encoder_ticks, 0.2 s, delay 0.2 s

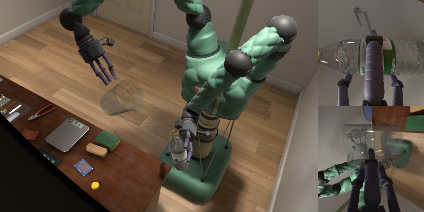R joints 24 28 4 81 22 75 -59, 552 -305 363, 5 67 -74, 46 -67 -58, 32. L joints -19 50 68 66 -148 101 85, 555 29 146, 97 25 4, 9 -20 -98, 82. Torso joints 274. Camera 1156 185 1034, -63 -29 -72, -49 87 8
2326,2369,2095,2965,2301,2898,1378,32,1835,2621,2824,2797,362,3197,3021,82,274

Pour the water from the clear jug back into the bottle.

2413,2353,2231,3119,2700,2724,1136,0,1943,2585,2838,2814,263,3180,3173,73,274
